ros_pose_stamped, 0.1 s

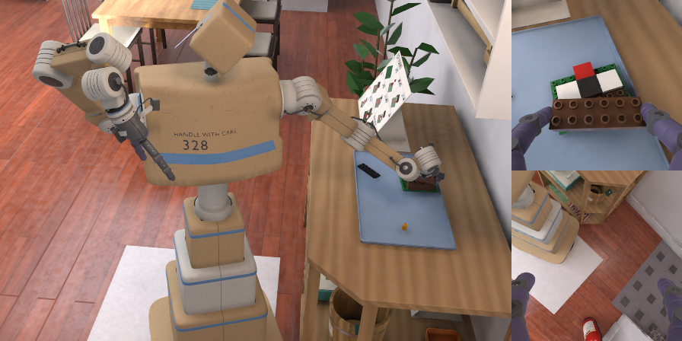R 370 -193 1287, 2 40 -92, 91 36 18, 126, tips 0 -74 146, 0 74 147. L 0 767 863, -58 37 -73, 54 84 0, 88, tips 0 53 146, 0 -52 147. Base. Camera 1528 -254 2058, -80 21 -57, 24 97 2
right_pose: {position: {x: 0.3701, y: -0.1935, z: 1.2866}, orientation: {x: -0.537, y: -0.818, z: -0.177, w: 0.101}}
right_gripper: {position: 0.1261}
right_thumb: {thumb_x: 0.0000, thumb_y: -0.0744, thumb_z: 0.1461}
right_index: {index_x: 0.0000, index_y: 0.0736, index_z: 0.1467}
left_pose: {position: {x: 0.0000, y: 0.7673, z: 0.8627}, orientation: {x: -0.261, y: -0.892, z: -0.105, w: 0.355}}
left_gripper: {position: 0.0884}
left_thumb: {thumb_x: 0.0000, thumb_y: 0.0530, thumb_z: 0.1460}
left_index: {index_x: 0.0000, index_y: -0.0520, index_z: 0.1468}
base: {forward: 0.0000, left: 0.0000, turn_left: 0.000}

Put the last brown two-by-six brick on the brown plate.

right_pose: {position: {x: 0.3699, y: -0.1934, z: 1.2865}, orientation: {x: -0.537, y: -0.818, z: -0.178, w: 0.102}}
left_pose: {position: {x: -0.0074, y: 0.7725, z: 0.8612}, orientation: {x: -0.190, y: -0.909, z: -0.073, w: 0.364}}
left_gripper: {position: 0.0738}
left_thumb: {thumb_x: 0.0000, thumb_y: 0.0189, thumb_z: 0.1413}
left_index: {index_x: 0.0000, index_y: -0.0029, index_z: 0.1368}
